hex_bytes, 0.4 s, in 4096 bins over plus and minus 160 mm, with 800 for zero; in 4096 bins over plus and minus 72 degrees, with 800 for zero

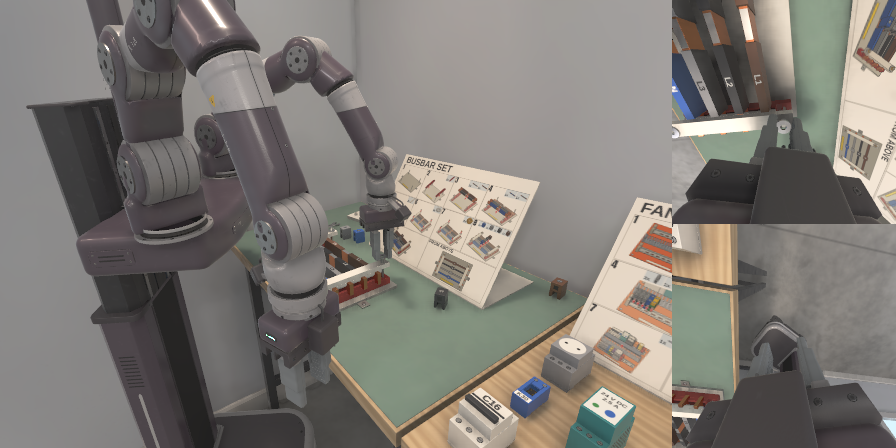R -58 373 364, 0 100 0, -62 0 -79, 36. L 89 409 795, 0 100 0, 97 0 25, 20. Base. Camera 1361, -2 38 92, 100 6 0

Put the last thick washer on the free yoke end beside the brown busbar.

8008008008008008009DF7FA80283E800800800FF7800800800
